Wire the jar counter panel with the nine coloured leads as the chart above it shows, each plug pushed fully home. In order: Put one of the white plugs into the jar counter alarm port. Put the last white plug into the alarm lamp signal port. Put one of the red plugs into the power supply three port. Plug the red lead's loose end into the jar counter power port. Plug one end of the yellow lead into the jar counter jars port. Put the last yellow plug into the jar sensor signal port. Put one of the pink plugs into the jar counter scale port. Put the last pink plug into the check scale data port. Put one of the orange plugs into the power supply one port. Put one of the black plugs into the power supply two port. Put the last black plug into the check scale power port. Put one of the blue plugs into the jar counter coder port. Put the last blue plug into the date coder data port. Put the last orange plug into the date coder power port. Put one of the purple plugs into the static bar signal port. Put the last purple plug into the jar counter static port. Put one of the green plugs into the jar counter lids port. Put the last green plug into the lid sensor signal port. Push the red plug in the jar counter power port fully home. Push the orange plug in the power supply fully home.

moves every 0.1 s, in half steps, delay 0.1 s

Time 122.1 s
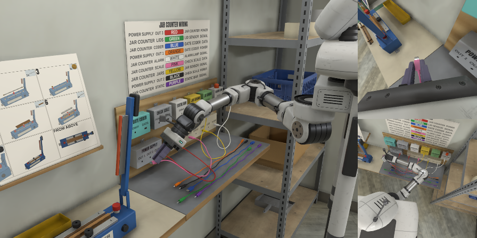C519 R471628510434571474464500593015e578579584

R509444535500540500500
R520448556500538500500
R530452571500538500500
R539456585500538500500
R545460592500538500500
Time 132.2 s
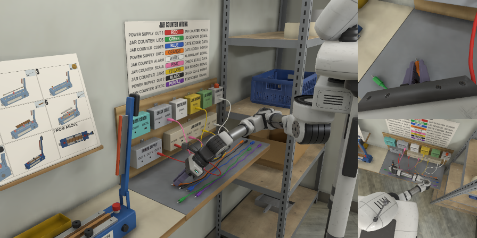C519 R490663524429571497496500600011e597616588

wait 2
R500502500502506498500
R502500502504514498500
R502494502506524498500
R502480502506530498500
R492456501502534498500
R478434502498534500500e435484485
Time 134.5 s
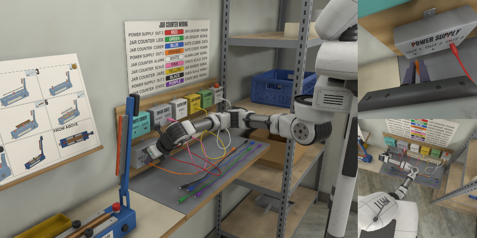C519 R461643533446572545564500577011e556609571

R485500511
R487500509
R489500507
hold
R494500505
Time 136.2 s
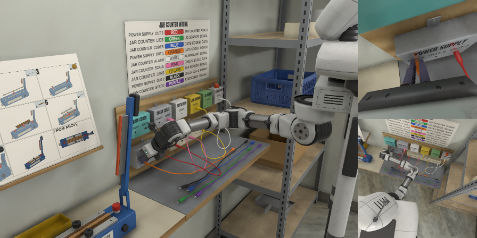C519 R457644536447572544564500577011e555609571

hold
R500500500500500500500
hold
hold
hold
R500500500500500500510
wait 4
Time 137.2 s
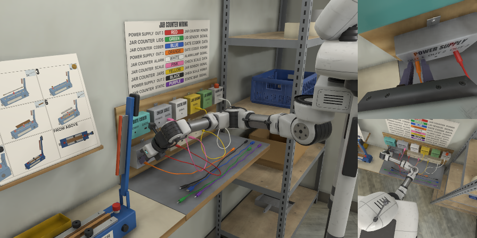C519 R457644536447572544564500577021e555609571

hold
R504494498
R513480491502498500500
R527464484502490502500
R548456478500478502500
R564458477500468500507
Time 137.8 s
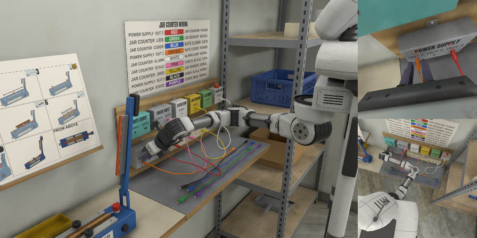C519 R461639534444571542560500580021e556607572

R572470480500462500500
R576484482500460500500
R579496486500460500500
R581506491500460500500
R581516493498458500500
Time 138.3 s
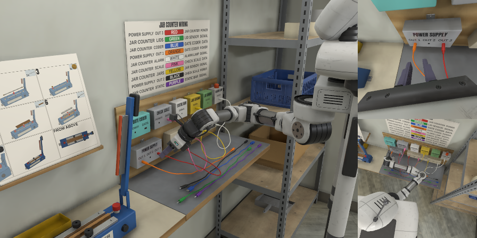C519 R480633529433571522531500595028e574606583

R581524493498458500500
R581532493500458500500
R575540492500458500500
R567550491498458500500
R555558490498460500500e600516498
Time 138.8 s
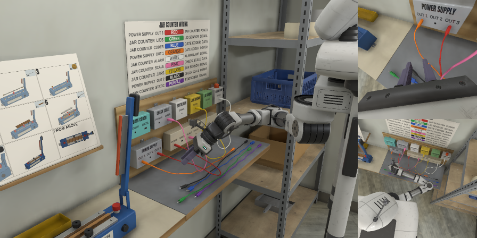C519 R501642527430571494491500600028e610614589

R539564489498462500500
R523562488500468500500
R509550491500476500500
R501532492500484498500
hold
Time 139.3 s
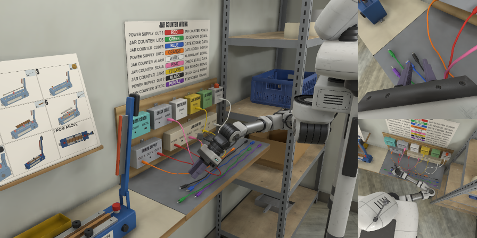C519 R507656524433571476466500594028e621617588

R500504498
hold
hold
R492504497500506500503
R483508493500512500500
R471514486500520500500
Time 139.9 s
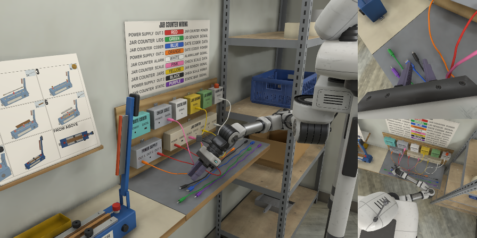C519 R506657524433571477468500595028e620617588

R465518485500526500500
R467522485500522500500
R475526490500516500500
R484526495500510500500
R492522497
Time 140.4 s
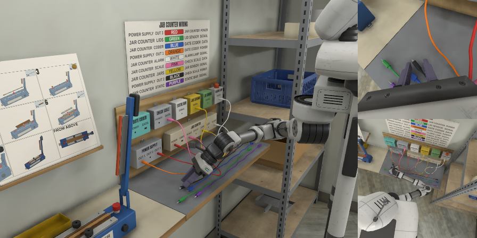C519 R498663520431571489485500599031e608630585

hold
R500504500
hold
R500502500500500500469
hold
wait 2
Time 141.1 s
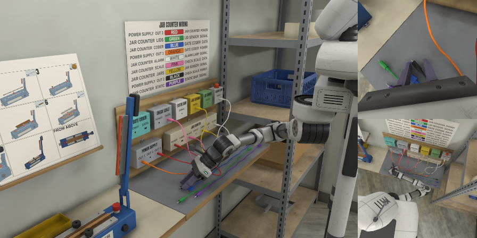C519 R498664521430571490486500599024e608631584

hold
hold
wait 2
R502496500502506500500
R504486502502514500500
R501462510502524500500
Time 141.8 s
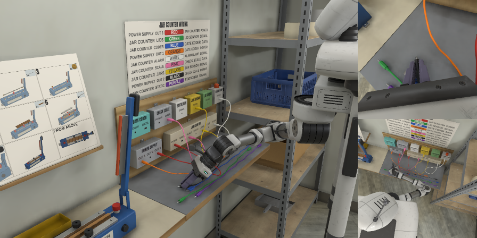C519 R498664520430571491487500599011e607631584

R497442518502532500500
R480432526500538498500
R463436531500540498500
R447444538500540500500e414472493
R436454541500540500500e415472489
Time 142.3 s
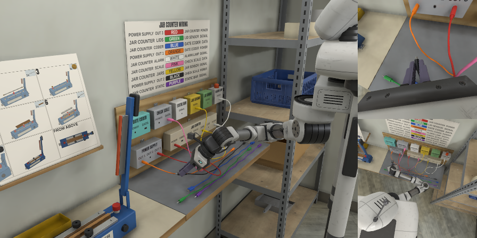C519 R495651525431572510514499599011e596630583

R430466545500542500500
R428478544500540500500
R430490545500538500500e431474480
R436500541500534500500e441456487
R453506532500528500500e456460492
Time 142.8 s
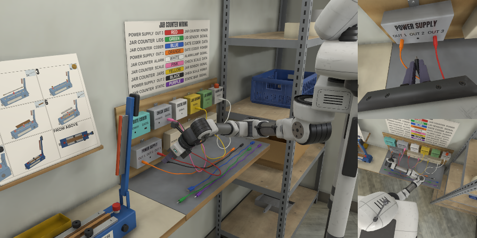C519 R478643537439572533548500588011e575624579

R468506523500518500500e472466496
R485504513500510500500e486478499
Re494488500
hold
hold
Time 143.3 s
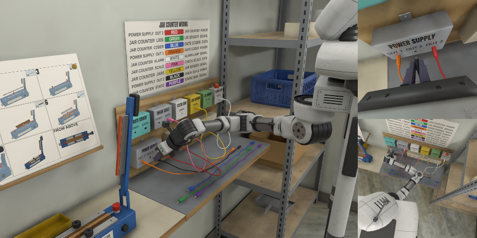C519 R470644542445572542560500580011e568617578

R491502507
R485502515
R481502514
R485500511
R485500511
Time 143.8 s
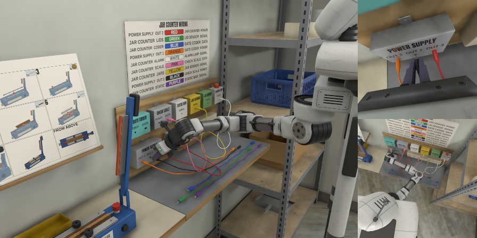C519 R468644544445572542560500580011e568616578

R485500513
R483500513
R483500513
R485500513502500504500
R491500507
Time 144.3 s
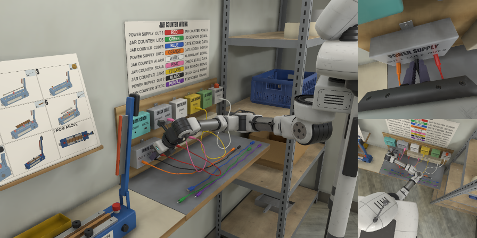C519 R465644546446573541560500580011e567616577

R496500504
R500500500
hold
hold
R500500502500500500510
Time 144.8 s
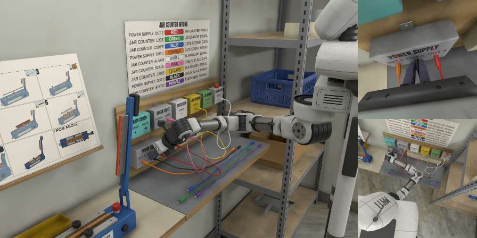C519 R465644546445572542560500580011e567616577

hold
hold
hold
R500500500
hold
R502498498
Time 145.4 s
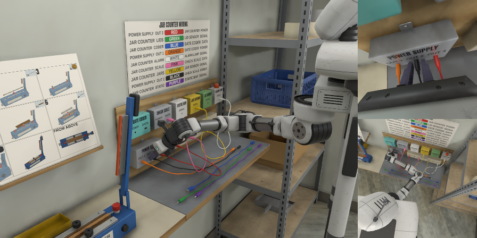C519 R465644546445572542560500580021e568616577

R511484491
R523468484
R544450477498502502500
R564440477496504504500e518452520
R582438479494506504500e535424533
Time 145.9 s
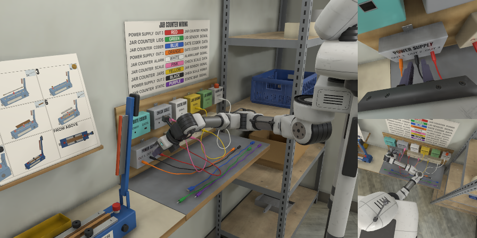C519 R474635542444572541561502579021e570612580

R593440485494506504500e547426534
R602452500492510503500e564436533
R605468519492516503500e576442532
R605486541492522501500
R602502554494524500500
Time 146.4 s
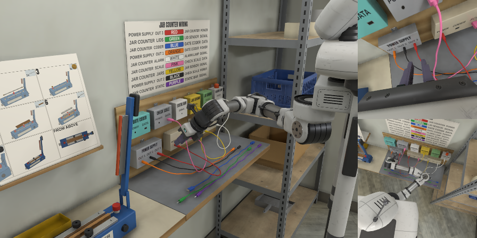C519 R499625543446572543569509572021e586597588

R595518568494528500500
R590526576494530500500
R584532581496530498500e614442509
R580534583496532498500e610434503
R577534587498534498500
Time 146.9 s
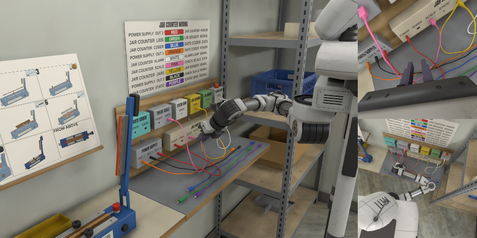C519 R519630560456574551583512554021e608597591

R575538586496536498500
R573536588498538498500
R573532586500538498500
R570530582502538498500
R566530580502540498500e549486488
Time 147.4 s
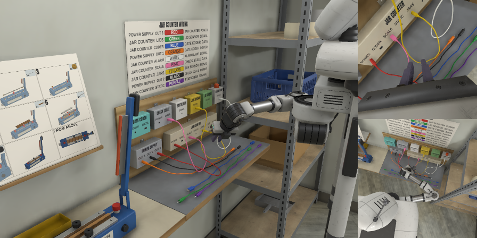C519 R539639582475575561596511525021e631596589

R564530575502540496500e533466489
R566528574502540496500e527476488
R565532569502540496500e525496492
R563534565502540496500e515478493
R556536555502540494500e494464500
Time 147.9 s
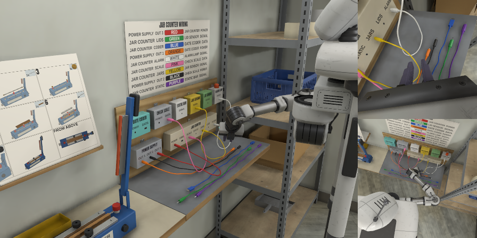C519 R555647601500575567599509490021e641593586

R545534542503540492500e473458506
R532524531503538492500e453448508
R526522522503538490500e449468512
R519518516501536492500e447480510
R513514511501534492500e449482510
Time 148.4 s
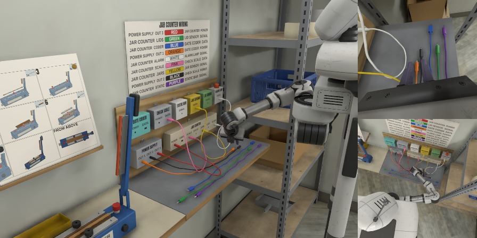C519 R565655610529572563589503455021e632582588

R509512509500526494500e457478505
R504506504500518496500e470486504
R502504502
hold
hold
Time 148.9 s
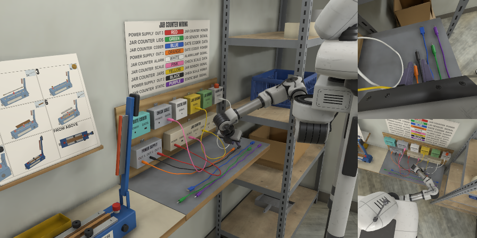C519 R567656611540571558582500443021e625579589

hold
R513506515
R524514530500498500500
R529524538500496500500
R523528534
R516528523500496500500
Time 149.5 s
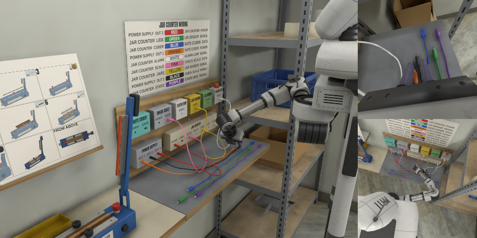C519 R571660617539571559583500444021e630580588

R507524511500498500500
R504514502
hold
hold
R498500500500500500479
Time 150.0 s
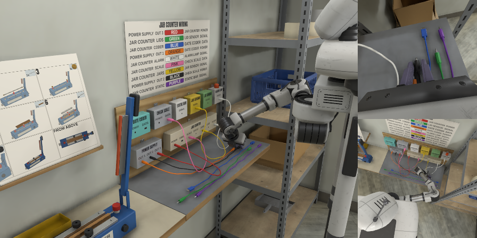C519 R573664619539571559584500445021e631582588

hold
hold
hold
hold
hold
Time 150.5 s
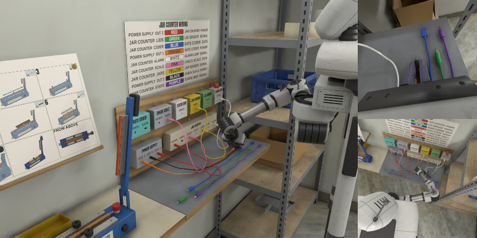C519 R573664619539571559584500445011e631582588

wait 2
R496482494498494502500
R489462483498488504500
R480440468496480504500
R472428452494474504500
R465428435492470503500
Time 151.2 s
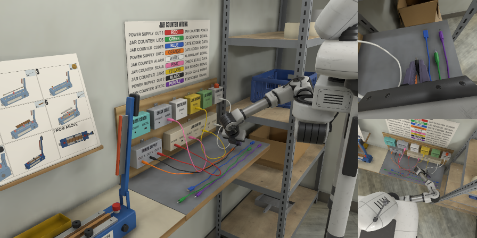C519 R570657616533572561588501452011e633577587

R460434421490470503500
R457450410490468503500
R452462402488466503500e487472493
R448476397488466503500
R444484397488466503500
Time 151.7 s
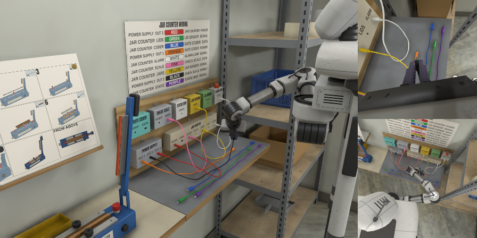C519 R560642596513578561598501478011e634567584

R442490397488466503500
R440490399490466501500
R438490399492468501500
R438488401492468501500
R436486402494468502500
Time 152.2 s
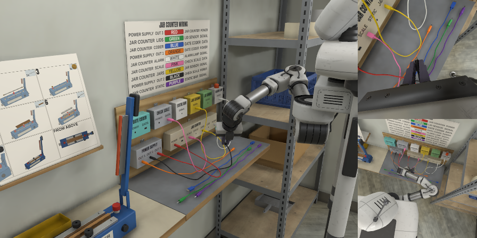C519 R545638570494583555600502508011e621566586

R436484402494468504500
R432482404496468504500
R429478406496468504500
R427474410498468504500
R425470416500468504500
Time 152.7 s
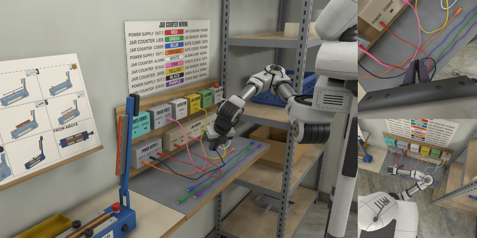C519 R526633542476585547593505538011e592565584

R420462423502466504500
R415454435502466504500
R409444457504466506500e447516486
R409436485507468507500e466520495
R418434523509474507500
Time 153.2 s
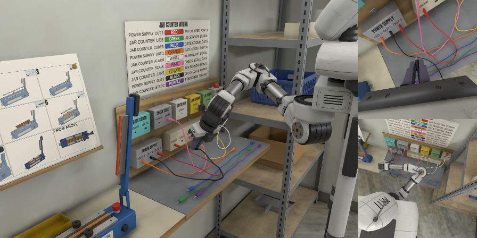C519 R504622527461583539577507563011e576565579

R429434554511480509500
R437442579513486509500
R443456590513488507500
R446476592513486507500
R451492582511486507500
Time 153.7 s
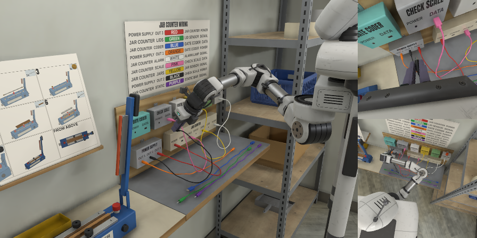C519 R489608541451577541567503574011e582563580

R463506563510488505500
R473512542506492502500
R486508521504496502500
R495504508
hold
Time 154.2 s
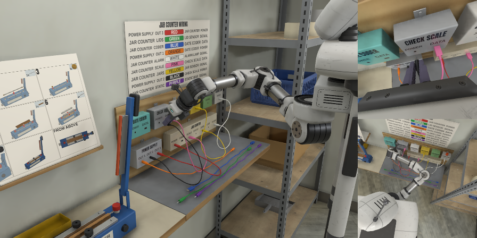C519 R480609555445572542560500580011e586567583

hold
hold
R490500505500498500500
R481500511
R479502512500498500500
R483500509
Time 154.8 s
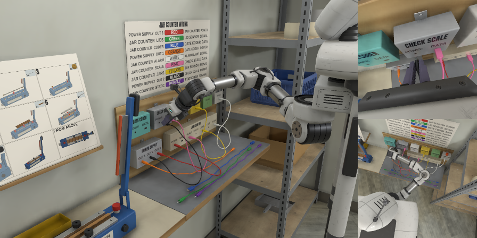C519 R478609557445572542560500580011e585568583

R485498509
R485500511
R483500513
R483500513
R485500511502500504500
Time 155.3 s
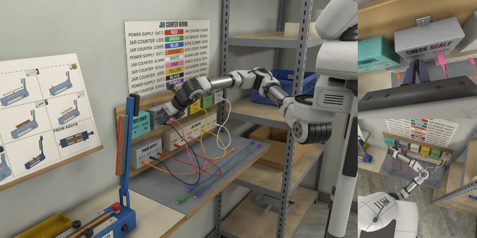C519 R475609558445573541559499580011e584568583

hold
R496498502
R500498500
R500498498
hold
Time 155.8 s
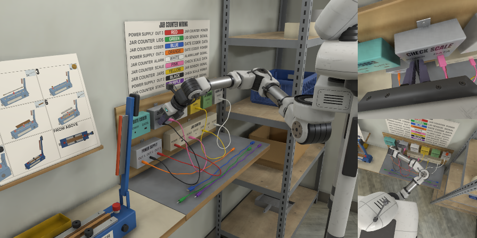C519 R475609559444572541560500580011e584568583

hold
R500498500500500500510
hold
hold
hold
hold
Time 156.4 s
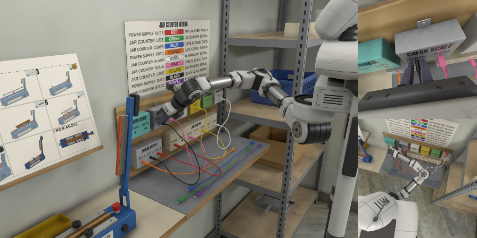C519 R474609559444572541560500580021e584568583

hold
R506494496
R517478489
R539464489500506502500
R565458495500514502500
R587472511498522500503e551492510
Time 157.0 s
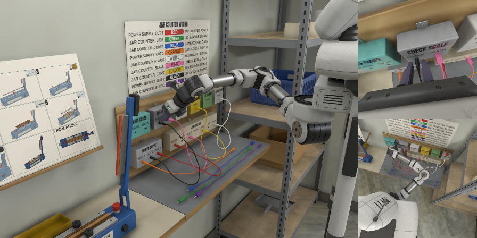C519 R478605557445572542561500579021e586566583

R600494530498530500500e563502515
R604518549500534502500e571508516
R602530556500536502500
R600538558500536500500
R597542560500536500500
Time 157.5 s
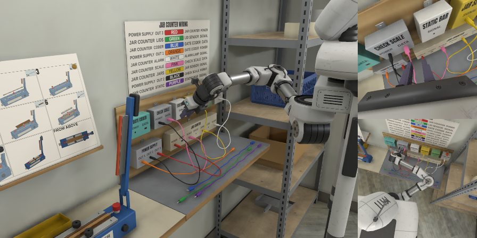C519 R505605567457571555580502560024e606566586

R597544562500536500500
R595544562500536500500
R593544562500536500500
R591546562500536498500
R591546562500536498500
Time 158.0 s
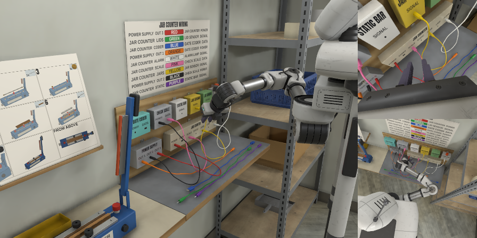C519 R527615580473571565594503535024e621569587

R591546562500536498500
R591546562500538500500
R591548562500538500500
R589550563500538498500
R587550563500538498500
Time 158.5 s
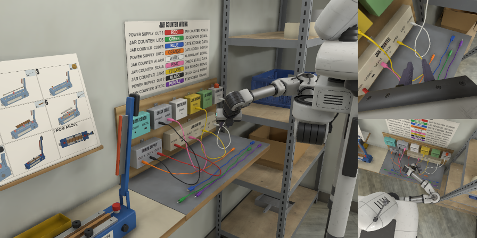C519 R550627596495571570600503504024e638575585

R585552563500538498500e537498485
R585554563500540498500e527482484
R581554565500540498500
R577558564500540498500
R569562560500538498500
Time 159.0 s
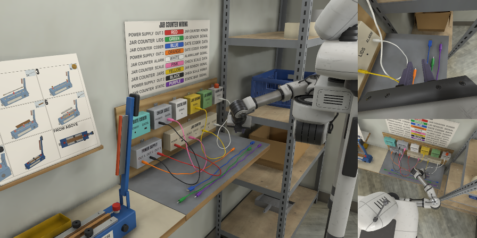C519 R572641612521571568595501470024e647576581

R562564555500534498500
R547556544498528498500
R532544531498520500500
R517528517500512500500
hold
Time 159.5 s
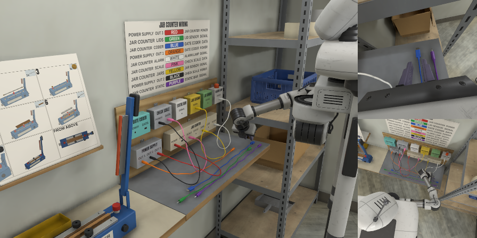C519 R587655625539571558583500445024e649585582

hold
R498498500500500500500
hold
R507504509
R518510524500502500500
